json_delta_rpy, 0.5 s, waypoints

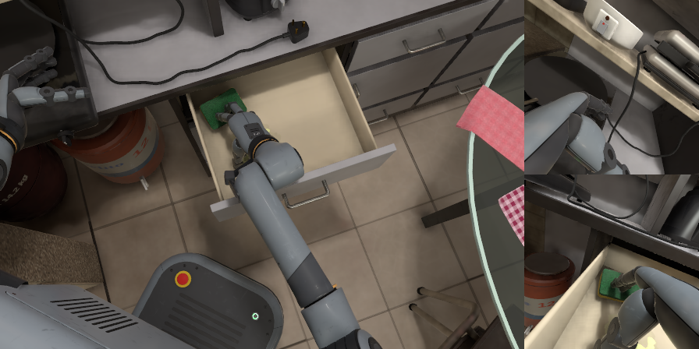R 488 104 31, -9 33 -94, 75 64 15, 96, tips 17 -13 122, 29 107 123, 6 114 124, -13 40 67. L 400 358 279, 83 -38 -40, -31 -92 24, 96, tips 17 13 122, 29 -106 124, 6 -107 125, -18 -107 121. Camera 239 -102 947, 22 11 -97, 44 -90 -1

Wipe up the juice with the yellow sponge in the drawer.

{"right": {"position": {"x": -10.3, "y": -8.5, "z": 10.6}, "rotation": {"roll": 0.4, "pitch": 1.4, "yaw": -0.1}, "thumb": {"thumb_x": 0.0, "thumb_y": 0.3, "thumb_z": 0.1}, "index": {"index_x": -0.1, "index_y": -0.9, "index_z": 0.3}, "middle": {"middle_x": 0.0, "middle_y": -12.7, "middle_z": 2.0}, "ring": {"ring_x": 0.1, "ring_y": 0.1, "ring_z": 0.1}}, "left": {"position": {"x": 0.1, "y": -0.1, "z": 0.1}}}
